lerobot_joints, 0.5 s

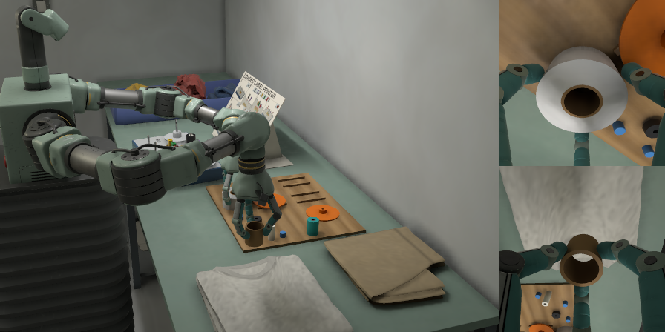R joints 104 67 -98 97 -125 115 25, 473 -442 196, 3 -4 -100, -83 55 -5, 37, tips 0 -26 146, 22 13 147, -25 14 146. L joints 78 12 -86 71 -135 106 10, 572 42 46, 0 0 -100, 96 -26 0, 89, tips 0 54 147, 45 -25 146, -45 -26 147. Torso joints 369. Base. Camera 98 -1568 866, 28 87 -40, 95 -30 0
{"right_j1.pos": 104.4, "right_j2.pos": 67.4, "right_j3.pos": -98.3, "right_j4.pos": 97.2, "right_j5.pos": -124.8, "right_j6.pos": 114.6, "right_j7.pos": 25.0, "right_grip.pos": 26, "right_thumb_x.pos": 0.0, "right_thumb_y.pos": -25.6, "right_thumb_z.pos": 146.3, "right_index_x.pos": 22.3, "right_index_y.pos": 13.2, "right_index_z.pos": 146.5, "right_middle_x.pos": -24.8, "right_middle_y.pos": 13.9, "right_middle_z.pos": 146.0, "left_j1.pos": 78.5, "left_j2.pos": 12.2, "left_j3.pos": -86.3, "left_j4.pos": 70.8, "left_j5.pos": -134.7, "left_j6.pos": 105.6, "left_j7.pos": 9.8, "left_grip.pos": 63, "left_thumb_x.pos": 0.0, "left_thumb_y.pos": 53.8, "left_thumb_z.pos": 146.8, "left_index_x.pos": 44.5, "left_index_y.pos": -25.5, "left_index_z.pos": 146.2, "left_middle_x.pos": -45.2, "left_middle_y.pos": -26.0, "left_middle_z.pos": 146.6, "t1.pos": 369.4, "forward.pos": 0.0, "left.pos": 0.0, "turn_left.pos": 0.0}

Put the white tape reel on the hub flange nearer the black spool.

{"right_j1.pos": 102.1, "right_j2.pos": 56.5, "right_j3.pos": -95.5, "right_j4.pos": 106.6, "right_j5.pos": -124.3, "right_j6.pos": 114.1, "right_j7.pos": 45.5, "right_grip.pos": 16, "right_thumb_x.pos": 0.0, "right_thumb_y.pos": -16.3, "right_thumb_z.pos": 143.2, "right_index_x.pos": 10.0, "right_index_y.pos": 5.2, "right_index_z.pos": 141.4, "right_middle_x.pos": -13.6, "right_middle_y.pos": 7.0, "right_middle_z.pos": 141.9, "left_j1.pos": 78.8, "left_j2.pos": 12.4, "left_j3.pos": -86.3, "left_j4.pos": 71.3, "left_j5.pos": -134.6, "left_j6.pos": 106.0, "left_j7.pos": 10.0, "left_grip.pos": 57, "left_thumb_x.pos": 0.0, "left_thumb_y.pos": 47.4, "left_thumb_z.pos": 146.4, "left_index_x.pos": 39.1, "left_index_y.pos": -22.2, "left_index_z.pos": 145.7, "left_middle_x.pos": -40.6, "left_middle_y.pos": -23.3, "left_middle_z.pos": 146.1, "t1.pos": 369.8, "forward.pos": 0.0, "left.pos": 0.0, "turn_left.pos": 0.0}
